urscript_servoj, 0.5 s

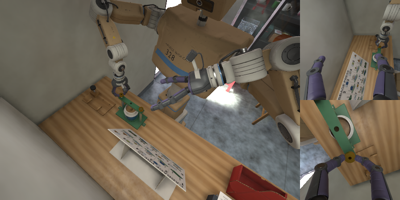R joints 108 20 -125 112 -57 5 -163, 347 -190 191, 0 0 -100, 95 -32 0, 21, tips 0 -19 145, 0 19 146. L joints 105 44 -47 124 -83 6 -159, 407 130 559, 54 -61 -58, -83 -49 -26, 126, tips 0 75 146, 0 -74 147. Torso joints 670. Base. Camera 648 287 902, -46 -37 -81, -71 69 9
servoj([1.8801, 0.3437, -2.1899, 1.9532, -0.9917, 0.0858, -2.8444]) # right
rq_move(212) # right
set_thumb([0.000, -0.019, 0.145]) # right
set_index([0.000, 0.019, 0.146]) # right
servoj([1.8265, 0.7751, -0.8265, 2.1592, -1.4457, 0.1079, -2.7675]) # left
rq_move(0) # left
set_thumb([0.000, 0.075, 0.146]) # left
set_index([0.000, -0.074, 0.147]) # left
set_torso([0.670])
set_base([0.000, 0.000, 0.0000])

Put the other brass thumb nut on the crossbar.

servoj([1.8508, 0.3376, -2.2008, 1.9396, -0.9801, 0.0603, -2.8528]) # right
rq_move(242) # right
set_thumb([0.000, 0.001, 0.136]) # right
set_index([0.000, -0.010, 0.132]) # right
servoj([1.8262, 0.7746, -0.8269, 2.1581, -1.4456, 0.1074, -2.7683]) # left
set_base([0.000, 0.000, -0.0001])
